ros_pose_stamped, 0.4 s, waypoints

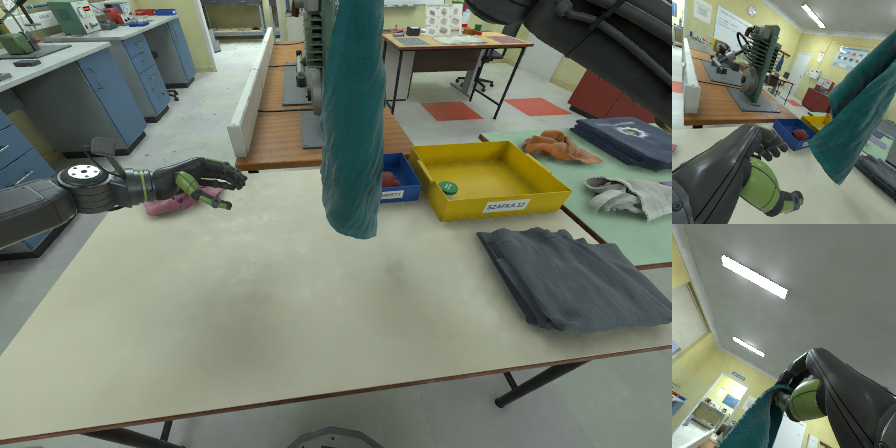R 581 30 599, 86 47 -20, 18 9 98, 0, tips 17 42 123, 22 56 126, 4 54 124, -13 50 122, -28 53 109. L 505 283 203, 4 -88 -48, -99 2 -13, 59, tips 15 -10 125, 21 -84 126, 4 -84 126, -12 -84 122, -28 -87 109. Base. Head 8 44. Camera 104 13 529, 71 10 -70, 14 -99 0
right_pose: {position: {x: 0.5807, y: 0.0303, z: 0.5986}, orientation: {x: 0.397, y: 0.666, z: 0.545, w: 0.319}}
right_gripper: {position: 0.0000}
right_thumb: {thumb_x: 0.0169, thumb_y: 0.0424, thumb_z: 0.1227}
right_index: {index_x: 0.0215, index_y: 0.0564, index_z: 0.1256}
right_middle: {middle_x: 0.0037, middle_y: 0.0543, middle_z: 0.1235}
right_ring: {ring_x: -0.0125, ring_y: 0.0503, ring_z: 0.1218}
right_little: {little_x: -0.0280, little_y: 0.0525, little_z: 0.1088}
left_pose: {position: {x: 0.5049, y: 0.2833, z: 0.2027}, orientation: {x: 0.575, y: -0.638, z: 0.396, w: 0.325}}
left_gripper: {position: 0.0592}
left_thumb: {thumb_x: 0.0150, thumb_y: -0.0097, thumb_z: 0.1245}
left_index: {index_x: 0.0212, index_y: -0.0840, index_z: 0.1257}
left_middle: {middle_x: 0.0036, middle_y: -0.0839, middle_z: 0.1255}
left_ring: {ring_x: -0.0123, ring_y: -0.0844, ring_z: 0.1219}
left_little: {little_x: -0.0278, little_y: -0.0868, little_z: 0.1094}
base: {forward: 0.0000, left: 0.0000, turn_left: 0.000}
head: {pan: 0.138, tilt: 0.768}

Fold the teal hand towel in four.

right_pose: {position: {x: 0.5807, y: 0.0302, z: 0.5987}, orientation: {x: 0.397, y: 0.666, z: 0.546, w: 0.319}}
right_thumb: {thumb_x: 0.0170, thumb_y: 0.0544, thumb_z: 0.1174}
right_index: {index_x: 0.0204, index_y: 0.0453, index_z: 0.1214}
right_middle: {middle_x: 0.0040, middle_y: 0.0523, middle_z: 0.1225}
left_pose: {position: {x: 0.5049, y: 0.2834, z: 0.2027}, orientation: {x: 0.575, y: -0.638, z: 0.396, w: 0.325}}
left_gripper: {position: 0.0594}
left_thumb: {thumb_x: 0.0151, thumb_y: -0.0095, thumb_z: 0.1245}
left_index: {index_x: 0.0212, index_y: -0.0842, index_z: 0.1257}
left_middle: {middle_x: 0.0036, middle_y: -0.0841, middle_z: 0.1255}
left_ring: {ring_x: -0.0122, ring_y: -0.0846, ring_z: 0.1219}
left_little: {little_x: -0.0277, little_y: -0.0868, little_z: 0.1094}
head: {pan: 0.138, tilt: 0.769}
